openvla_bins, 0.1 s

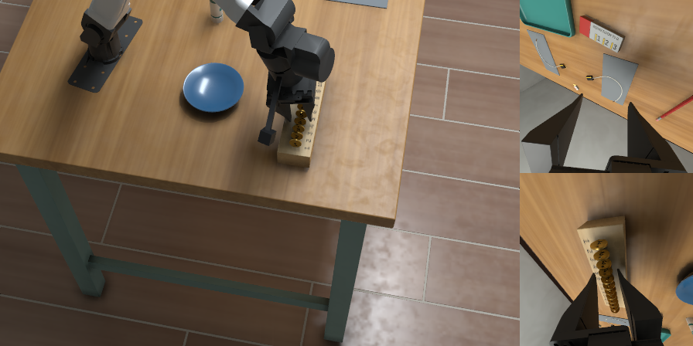R 71 -102 1492, 29 34 90, -95 -1 31, 36. L 192 -723 1795, 28 84 47, 30 -54 78, 75. Camera 1292, -2 -51 -86

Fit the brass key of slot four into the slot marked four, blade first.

127 128 126 128 128 130 121 128 128 128 128 128 128 255
